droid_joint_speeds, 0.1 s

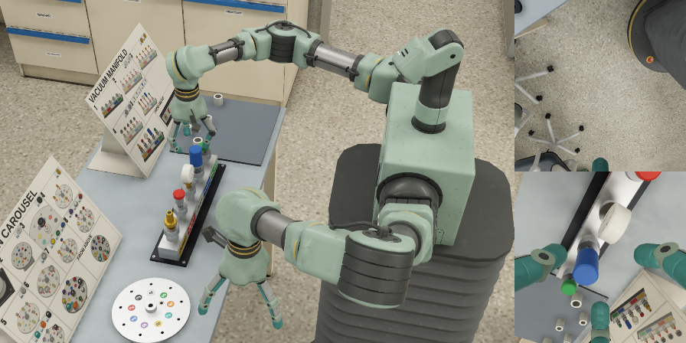R joints 92 25 -85 76 129 -117 91, 588 -147 1085, 1 0 -100, 100 -2 1, 63, tips 0 -40 147, 34 20 147, -34 20 146. L joints -9 126 10 130 -84 80 -72, 326 360 1162, 0 0 -100, 0 -100 0, 142, tips 0 82 147, 71 -41 147, -71 -41 147. Torso joints 455. Base. Camera 153 1093 2190, 15 -72 -68, -98 -21 1

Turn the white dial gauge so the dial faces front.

[0.08, 0.57, -0.03, 0.51, 0.17, -0.05, -0.02, 0.55, 0.000, 0.000, 0.000, 0.000, 0.000, 0.000, 0.000, 0.000, 0.000, 0.00, 0.00, 0.00, 0.00, 0.00, 0.00, 0.00, 0.00, 0.000, 0.000, 0.000, 0.000, 0.000, 0.000, 0.000, 0.000, 0.000, 0.000, 0.000, 0.000, 0.00]
